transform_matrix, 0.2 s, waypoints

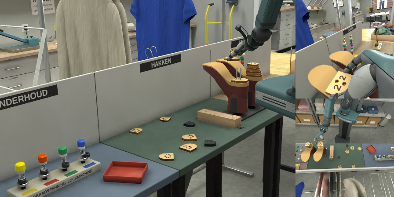R 634 -58 1094, 61 44 -66, 59 -81 0, 38, tips 15 10 125, 15 82 126, 7 44 67. Base. Camera -924 1005 1440, 89 -36 -28, -39 -92 -4
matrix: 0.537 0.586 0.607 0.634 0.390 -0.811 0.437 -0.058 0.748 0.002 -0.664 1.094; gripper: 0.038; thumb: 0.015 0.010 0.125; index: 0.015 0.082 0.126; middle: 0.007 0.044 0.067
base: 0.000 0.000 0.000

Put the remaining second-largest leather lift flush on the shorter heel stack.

matrix: 0.564 0.540 0.625 0.619 0.361 -0.842 0.401 -0.089 0.743 -0.001 -0.669 1.076; gripper: 0.023; thumb: 0.015 0.014 0.125; index: 0.015 0.078 0.126
